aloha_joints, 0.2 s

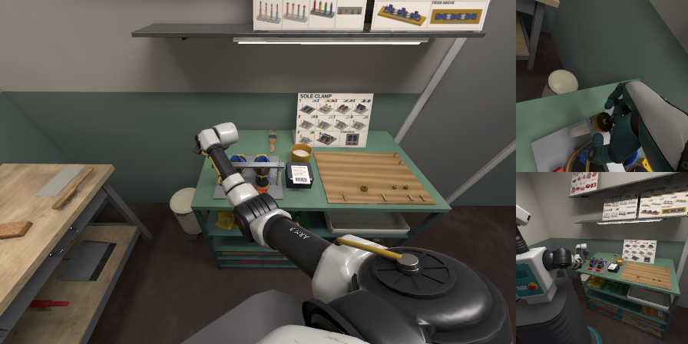R joints 49 -3 56 3 -68 -9, 687 -189 151, 1 -1 -100, 99 17 1, 27, tips 16 18 107, 16 76 107, 7 44 75, -10 40 66, -21 39 60. Torso joints 455. Base. Head -30 45. Camera 63 -44 710, 61 -35 -71, -50 -87 0
[0.858, -0.047, 0.972, 0.053, -1.181, -0.150, 0.28, 0.016, 0.018, 0.107, 0.016, 0.076, 0.107, 0.007, 0.044, 0.075, -0.010, 0.040, 0.066, -0.021, 0.039, 0.060, 0.455, 0.000, 0.000, 0.000, -0.524, 0.785]

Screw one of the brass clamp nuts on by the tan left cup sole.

[0.892, -0.008, 0.933, 0.204, -1.210, -0.342, 0.28, 0.016, 0.018, 0.106, 0.016, 0.076, 0.107, 0.007, 0.044, 0.075, -0.010, 0.041, 0.066, -0.021, 0.039, 0.060, 0.455, 0.000, 0.000, 0.000, -0.522, 0.784]
